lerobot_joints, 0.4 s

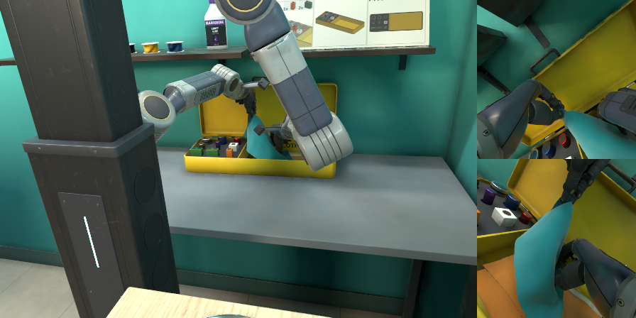R joints -102 -26 83 79 50 -21 -28, 533 -181 37, 33 14 -94, 85 38 35, 15, tips 15 32 124, 24 62 126, 6 62 125, -10 40 66, -21 39 60. L joints 93 -42 -107 78 -63 -34 28, 547 -93 166, 40 -4 -92, -92 2 -40, 0, tips 14 -38 126, 23 -50 126, 8 -51 127, -10 -43 56, -22 -42 51. Torso joints 610. Base. Camera -551 -370 480, 88 27 -39, 26 -96 -6
{"right_j1.pos": -101.7, "right_j2.pos": -25.7, "right_j3.pos": 82.6, "right_j4.pos": 79.3, "right_j5.pos": 49.6, "right_j6.pos": -21.4, "right_j7.pos": -27.9, "right_grip.pos": 15, "right_thumb_x.pos": 15.2, "right_thumb_y.pos": 32.2, "right_thumb_z.pos": 124.2, "right_index_x.pos": 23.6, "right_index_y.pos": 62.3, "right_index_z.pos": 125.7, "right_middle_x.pos": 6.2, "right_middle_y.pos": 61.7, "right_middle_z.pos": 125.1, "right_ring_x.pos": -10.0, "right_ring_y.pos": 40.0, "right_ring_z.pos": 66.2, "right_little_x.pos": -21.3, "right_little_y.pos": 39.0, "right_little_z.pos": 59.9, "left_j1.pos": 92.8, "left_j2.pos": -42.2, "left_j3.pos": -106.8, "left_j4.pos": 78.1, "left_j5.pos": -62.8, "left_j6.pos": -34.4, "left_j7.pos": 28.2, "left_grip.pos": 0, "left_thumb_x.pos": 14.4, "left_thumb_y.pos": -37.9, "left_thumb_z.pos": 125.8, "left_index_x.pos": 23.1, "left_index_y.pos": -50.1, "left_index_z.pos": 125.7, "left_middle_x.pos": 7.6, "left_middle_y.pos": -51.2, "left_middle_z.pos": 126.5, "left_ring_x.pos": -10.1, "left_ring_y.pos": -43.0, "left_ring_z.pos": 55.9, "left_little_x.pos": -21.9, "left_little_y.pos": -41.9, "left_little_z.pos": 50.8, "t1.pos": 610.2, "forward.pos": 0.0, "left.pos": 0.0, "turn_left.pos": 0.0}

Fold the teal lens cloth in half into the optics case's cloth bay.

{"right_j1.pos": -101.2, "right_j2.pos": -25.6, "right_j3.pos": 82.2, "right_j4.pos": 79.5, "right_j5.pos": 49.4, "right_j6.pos": -21.5, "right_j7.pos": -27.9, "right_grip.pos": 0, "right_thumb_x.pos": 16.0, "right_thumb_y.pos": 41.7, "right_thumb_z.pos": 122.0, "right_index_x.pos": 22.8, "right_index_y.pos": 57.4, "right_index_z.pos": 124.3, "right_middle_x.pos": 6.2, "right_middle_y.pos": 56.2, "right_middle_z.pos": 123.0, "right_ring_x.pos": -10.1, "right_ring_y.pos": 39.8, "right_ring_z.pos": 60.3, "right_little_x.pos": -20.2, "right_little_y.pos": 39.6, "right_little_z.pos": 55.0, "left_j1.pos": 92.8, "left_j2.pos": -42.2, "left_j3.pos": -106.8, "left_j4.pos": 78.1, "left_j5.pos": -62.8, "left_j6.pos": -34.4, "left_j7.pos": 28.2, "left_grip.pos": 0, "left_thumb_x.pos": 16.7, "left_thumb_y.pos": -60.3, "left_thumb_z.pos": 117.6, "left_index_x.pos": 21.1, "left_index_y.pos": -40.0, "left_index_z.pos": 122.0, "left_middle_x.pos": 5.6, "left_middle_y.pos": -40.8, "left_middle_z.pos": 121.0, "left_ring_x.pos": -10.2, "left_ring_y.pos": -43.2, "left_ring_z.pos": 55.8, "left_little_x.pos": -21.5, "left_little_y.pos": -41.9, "left_little_z.pos": 50.8, "t1.pos": 610.2, "forward.pos": 0.1, "left.pos": 0.1, "turn_left.pos": 0.0}
